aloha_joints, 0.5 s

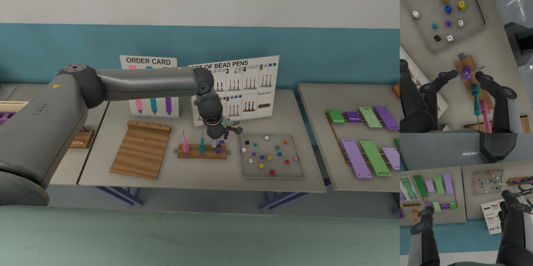R joints 3 141 -2 102 -77 50 17, 392 -502 536, 0 0 -100, 0 100 0, 126, tips 0 -75 145, 23 74 147, 0 74 147, -23 74 147. L joints 76 12 -96 90 -65 -8 135, 468 -80 131, -4 -29 -96, -88 47 -11, 34, tips 0 27 145, 23 -103 129, 0 -25 147, -23 -102 130. Torso joints 852. Base. Head 2 59. Camera 123 0 763, 52 2 -86, 4 -100 0
[1.320, 0.215, -1.668, 1.567, -1.139, -0.136, 2.354, 0.27, 0.000, 0.027, 0.145, 0.023, -0.103, 0.129, 0.000, -0.025, 0.147, -0.023, -0.102, 0.130, 0.044, 2.462, -0.031, 1.789, -1.343, 0.870, 0.289, 1.00, 0.000, -0.075, 0.145, 0.023, 0.074, 0.147, 0.000, 0.074, 0.147, -0.023, 0.074, 0.147, 0.852, 0.000, 0.000, 0.000, 0.035, 1.023]

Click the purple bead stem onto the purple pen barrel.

[1.319, 0.221, -1.669, 1.559, -1.137, -0.131, 2.342, 0.25, 0.000, 0.025, 0.145, 0.023, -0.103, 0.129, 0.000, -0.023, 0.147, -0.023, -0.103, 0.129, 0.044, 2.462, -0.031, 1.789, -1.343, 0.870, 0.289, 1.00, 0.000, -0.075, 0.145, 0.023, 0.074, 0.147, 0.000, 0.074, 0.147, -0.023, 0.074, 0.147, 0.852, 0.000, 0.000, 0.000, 0.034, 1.023]
